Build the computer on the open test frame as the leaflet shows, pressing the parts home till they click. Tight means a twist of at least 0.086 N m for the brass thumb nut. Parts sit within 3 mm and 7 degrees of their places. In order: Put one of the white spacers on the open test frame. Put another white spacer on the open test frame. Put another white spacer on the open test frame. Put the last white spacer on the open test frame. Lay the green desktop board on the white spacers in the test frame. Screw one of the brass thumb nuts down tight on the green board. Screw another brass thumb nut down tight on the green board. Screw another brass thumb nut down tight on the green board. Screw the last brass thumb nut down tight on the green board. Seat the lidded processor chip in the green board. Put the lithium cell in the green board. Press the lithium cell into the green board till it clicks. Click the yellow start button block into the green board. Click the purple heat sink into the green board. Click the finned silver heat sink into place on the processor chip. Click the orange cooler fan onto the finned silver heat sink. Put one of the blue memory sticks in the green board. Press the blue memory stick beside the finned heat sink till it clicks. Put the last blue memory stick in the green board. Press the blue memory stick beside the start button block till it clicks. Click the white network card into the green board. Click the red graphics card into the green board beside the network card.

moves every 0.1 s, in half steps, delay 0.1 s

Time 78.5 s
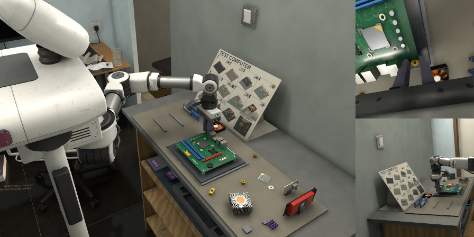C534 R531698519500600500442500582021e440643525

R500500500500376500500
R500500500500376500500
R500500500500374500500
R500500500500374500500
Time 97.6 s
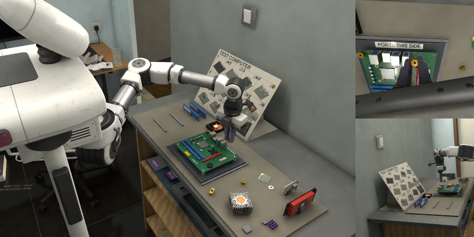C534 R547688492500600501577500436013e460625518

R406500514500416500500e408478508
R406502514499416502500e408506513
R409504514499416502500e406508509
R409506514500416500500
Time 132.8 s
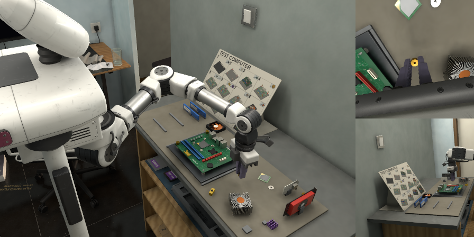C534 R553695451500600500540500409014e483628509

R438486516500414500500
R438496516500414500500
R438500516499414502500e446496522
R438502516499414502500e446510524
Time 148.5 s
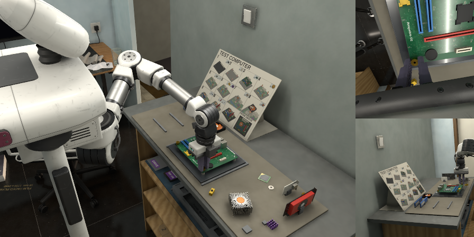C534 R522697461500600500585500553014e454618517

R500500500499622502500
R500500500499624502500e500540513
R500500500499624502500
R500500500499626502500
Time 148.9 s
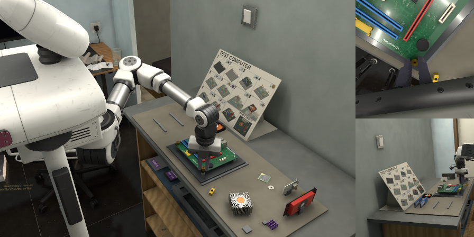C534 R522697461500600500595500469014e454625520

R500500500500626500500
R500500500500624500500
R500500500499624502500
R500500500499626502500e504530505
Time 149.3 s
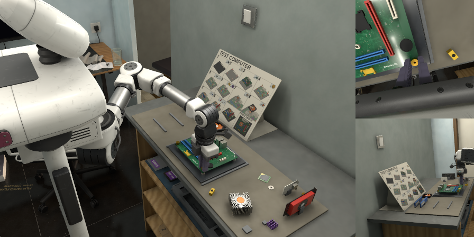C534 R522697461500600500535500407014e454631521

R500500500500626500500
R500500500500624500500
R500500500500624500500
R500500500499624502500e507528500
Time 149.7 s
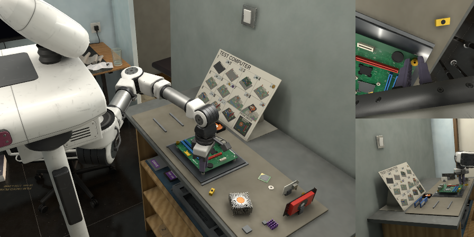C534 R522697461500600500449500414014e455636522

R500500500500626503500
R500500500500626500500
R500500500499626502500
R500500500499624502500
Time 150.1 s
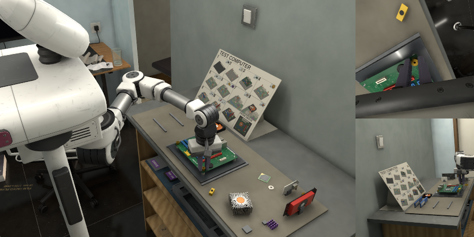C534 R522697461500600500401500487014e455641523

R500500500500624500500
R500500500500624500500
R500500500500626503500e508522499
R501500498500626503500
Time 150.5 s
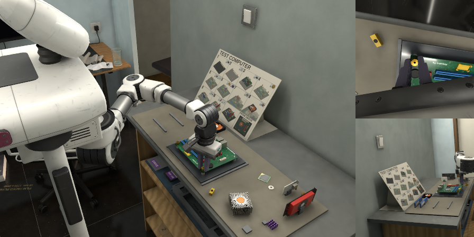C534 R522697461500600500428500569014e455644523

R500500500499626502500
R500500500500624500500
R500500500500624500500
R500500500500616500510
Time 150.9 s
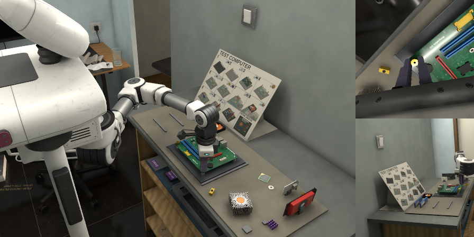C534 R522697461500600500509500600014e456648523

R501500498500576500507
R500500500500530500500
hold
hold
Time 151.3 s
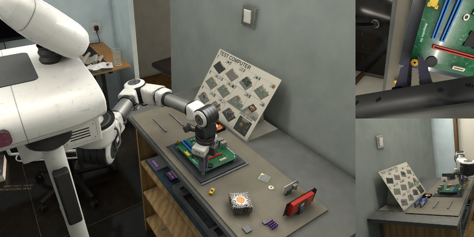C534 R522697461500600500552500586019e456650523

hold
R500500500500492500500
R500500500500450500500
R500500500500404500500
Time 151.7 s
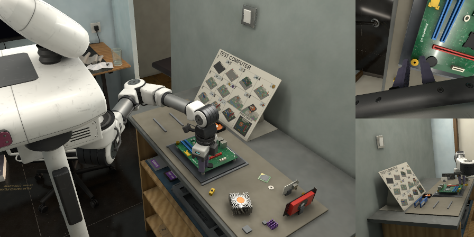C534 R522697461500600500547499588021e456649523

R500500500500380500500e500492500
R500498500500376500500
R500500500501376498500
R500500500501374498500
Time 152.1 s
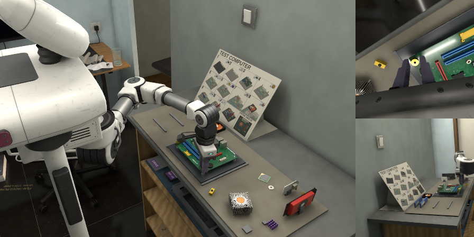C534 R522697461500600500465500594021e456647523

R500500500500374500500
R500500500498376499500
R500500500501376498500e497486500
R500500500501376498500
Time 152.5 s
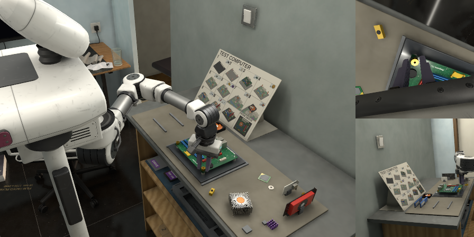C534 R522697461500600500405500531021e456643523

R501500498501374498500
R500500500498374499500
R500500500498376499500
R500500500500376500500e498484499
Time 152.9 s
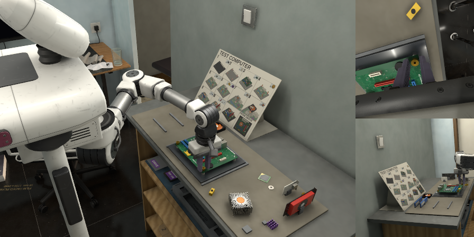C534 R522697461500600500417500445021e455640522

R500500500501374498500
R500500500501374498500
R500498500501376498500
R500498500500376500500
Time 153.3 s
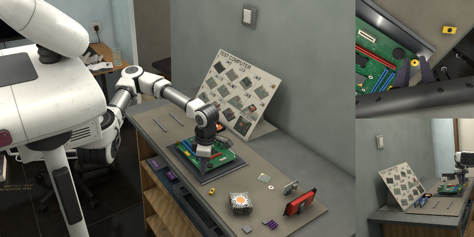C534 R522697461500600501492501400021e455635522

R500500500500376500500
R500500500500374500500e498478496
R500500500501374498500
R500500500501376498500
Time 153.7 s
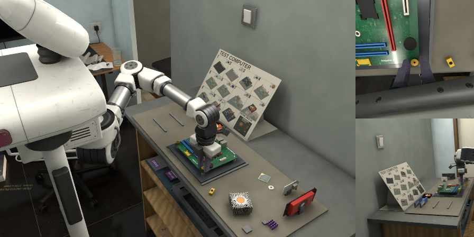C534 R522697461499600500573501431021e455630521

R500500500501376498500
R500500500500374497500
R500500500501374498500
R499500502500384500479e499474492
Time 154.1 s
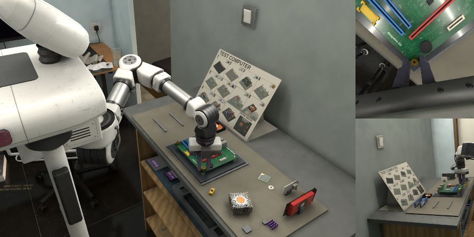C534 R522697461500600501599499514021e454623519

R500500500500426500500
R500500500500470500500
hold
hold
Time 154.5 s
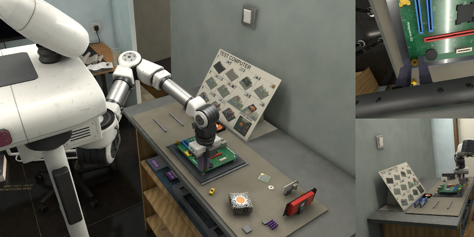C534 R522697461500600501583500556014e454619518

hold
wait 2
R500500500500550500500
R500500500499600502500
R500500500499624502500
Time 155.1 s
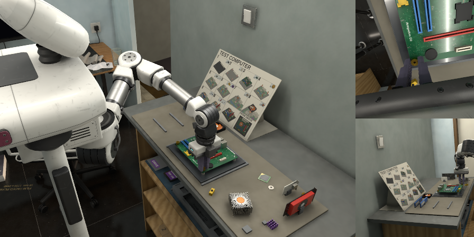C534 R522697461500600501589500545014e454620518

R500500500499624502500e502538511
R500500500499624502500
R500500500499624502500
R500500500500626500500
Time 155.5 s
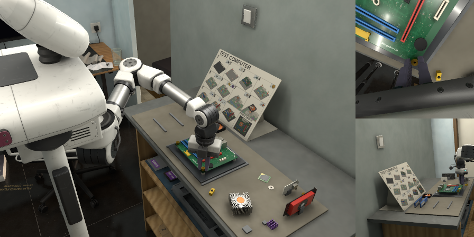C534 R522697461500600500591500459014e454627520

R500500500500626500500
R500500500500626500500e505532504
R500500500499624502500
R500500500499624502500
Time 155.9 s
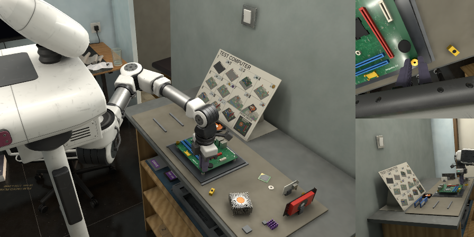C534 R522697461500600500524500403014e454633522

R500500500500626500500
R500500500500626500500
R500500500499624502500
R500500500499624502500e503526502
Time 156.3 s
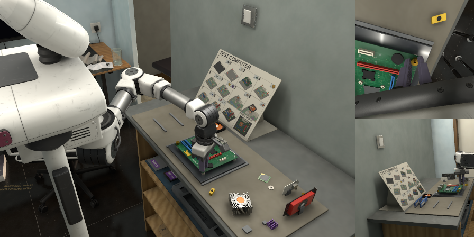C534 R522697461500600500439500421014e455638522

R500500500500626500500
R500500500500626500500
R500500500502624501500
R500500500502624501500
